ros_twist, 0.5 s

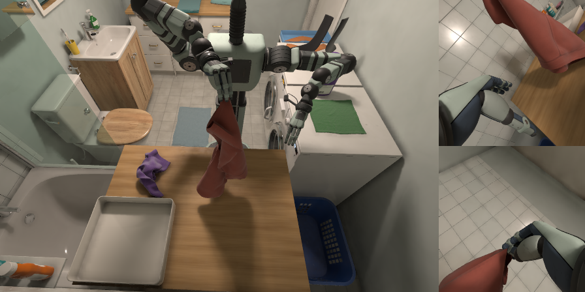R 530 -31 1432, 72 29 -63, 57 25 78, 0, tips 6 39 102, 18 38 104, 2 47 108, -11 38 103. L 415 243 1118, 27 -11 -96, -88 37 -30, 81, tips 13 10 103, 18 -89 104, 3 -89 105, -11 -90 102. Base. Camera 983 -41 1821, -58 -2 -81, -4 100 0

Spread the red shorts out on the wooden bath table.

right_twist: {linear: {x: 0.000, y: -0.001, z: 0.001}, angular: {x: 0.00, y: 0.00, z: 0.00}}
right_gripper: {position: 0.000}
right_thumb: {thumb_x: 0.000, thumb_y: 0.000, thumb_z: 0.000}
right_index: {index_x: 0.000, index_y: 0.000, index_z: 0.000}
right_middle: {middle_x: 0.000, middle_y: 0.000, middle_z: 0.000}
right_ring: {ring_x: 0.000, ring_y: 0.000, ring_z: 0.000}
left_twist: {linear: {x: 0.000, y: 0.000, z: 0.000}, angular: {x: 0.00, y: 0.00, z: 0.00}}
left_gripper: {position: 0.081}
left_thumb: {thumb_x: 0.000, thumb_y: 0.000, thumb_z: 0.000}
left_index: {index_x: 0.000, index_y: 0.000, index_z: 0.000}
left_middle: {middle_x: 0.000, middle_y: 0.000, middle_z: 0.000}
left_ring: {ring_x: 0.000, ring_y: 0.000, ring_z: 0.000}
cmd_vel: {linear: {x: 0.000, y: 0.000}, angular: {z: 0.000}}
